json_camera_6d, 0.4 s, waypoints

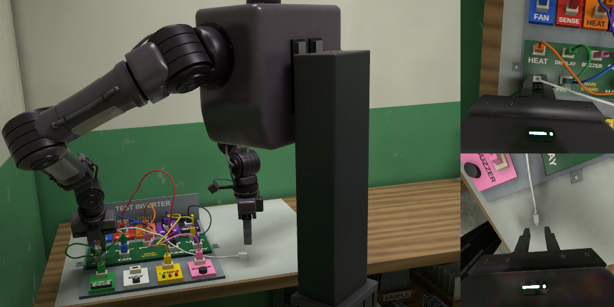R 48 228 1378, 5 97 23, 0 -23 97, 30. L -361 258 1379, -5 78 62, 98 -9 20, 17. Base. Camera 1442, -5 -97 -23
{"right": {"position": [0.048, 0.228, 1.378], "rotation": [-0.999, 0.045, 0.010, -0.001, -0.234, 0.972], "gripper": 0.030}, "left": {"position": [-0.361, 0.258, 1.379], "rotation": [-0.213, -0.614, 0.760, 0.976, -0.094, 0.198], "gripper": 0.017}, "base": [0.000, 0.000, 0.000]}

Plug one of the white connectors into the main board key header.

{"right": {"position": [0.049, 0.234, 1.378], "rotation": [-0.999, 0.044, 0.009, -0.001, -0.235, 0.972], "gripper": 0.030}, "left": {"position": [-0.360, 0.259, 1.378], "rotation": [-0.210, -0.610, 0.764, 0.976, -0.087, 0.199], "gripper": 0.028}, "base": [0.000, 0.000, 0.000]}
